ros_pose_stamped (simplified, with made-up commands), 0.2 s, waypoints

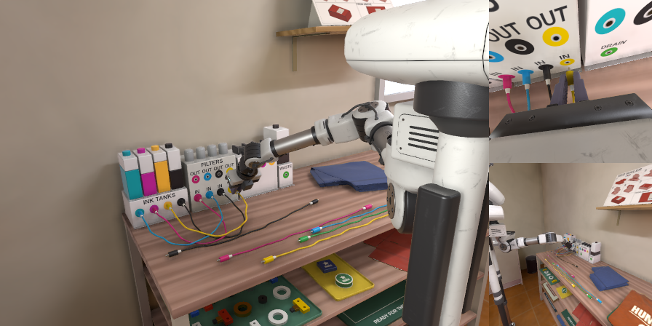R 961 -9 60, 67 -2 -74, -2 -100 1, 13. Base. Camera -80 507 532, 84 -45 -31, -49 -87 -6
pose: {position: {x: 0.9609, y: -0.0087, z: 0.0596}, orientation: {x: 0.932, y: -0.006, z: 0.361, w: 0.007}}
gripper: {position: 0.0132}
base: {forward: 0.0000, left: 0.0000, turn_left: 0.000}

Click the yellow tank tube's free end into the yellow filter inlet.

pose: {position: {x: 0.9659, y: -0.0085, z: 0.0596}, orientation: {x: 0.932, y: 0.010, z: 0.362, w: 0.000}}
gripper: {position: 0.0000}
base: {forward: -0.0002, left: 0.0000, turn_left: 0.000}
